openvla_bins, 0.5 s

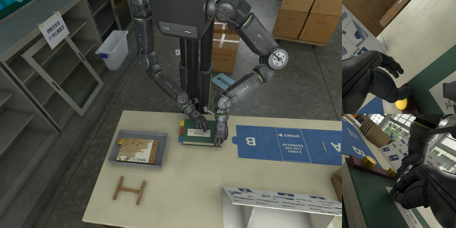R 180 82 1083, 37 85 37, 47 17 -87, 0, tips 14 40 102, 21 44 105, 5 42 104, -8 35 51, -18 34 46. L 230 131 1018, 8 64 76, 14 -77 63, 30, tips 16 -21 104, 20 -64 105, 5 -64 105, -9 -34 56, -18 -34 49. Base. Camera 1720, -8 -64 -76

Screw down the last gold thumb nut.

128 128 128 128 128 128 0 128 128 128 128 128 128 128 128 128 128 128 128 128 128 128 140 116 138 128 128 128 127 124 134 128 128 128 128 128 128 128 128 128 128 128 128 128 128 128 128
